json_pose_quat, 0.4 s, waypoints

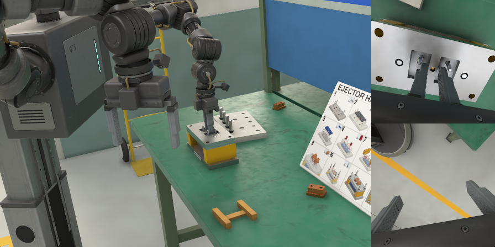R 411 -389 1221, 0 0 -100, 99 -13 0, 110. L 373 389 926, 0 0 -100, 51 -86 0, 19. Base. Camera 704 -1190 1568, -24 90 -36, 97 21 -11
{"right": {"position": [0.411, -0.389, 1.221], "rotation": [0.001, -0.751, -0.660, -0.001], "gripper": 0.110}, "left": {"position": [0.373, 0.389, 0.926], "rotation": [0.001, 0.964, 0.266, 0.000], "gripper": 0.019}, "base": [0.000, 0.000, 0.000]}

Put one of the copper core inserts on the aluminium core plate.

{"right": {"rotation": [0.001, -0.751, -0.660, -0.002]}, "left": {"position": [0.393, 0.372, 0.977], "rotation": [-0.001, 0.976, 0.217, -0.001], "gripper": 0.033}}
